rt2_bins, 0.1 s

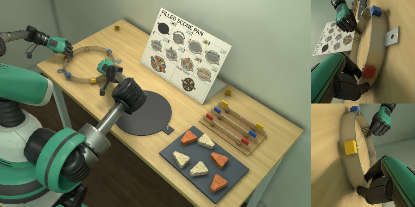R 653 91 881, 59 13 -80, 6 98 20, 0, tips 15 42 124, 16 53 125, 6 43 68, -10 40 61, -21 39 55. L 666 348 881, 57 -20 -80, 4 98 -21, 0, tips 15 -41 124, 16 -53 125, 6 -43 70, -10 -40 62, -21 -40 56. Base. Camera -286 -691 2002, 58 32 -75, 49 -87 1

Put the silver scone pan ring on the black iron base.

0 128 127 129 128 128 128 255 128 128 128 128 128 128 128 128 126 128 129 127 128 128 127 128 128 129 128 128 128 254 128 128 128 128 128 128 128 128 128 128 128 127 128 128 127 128 128 128
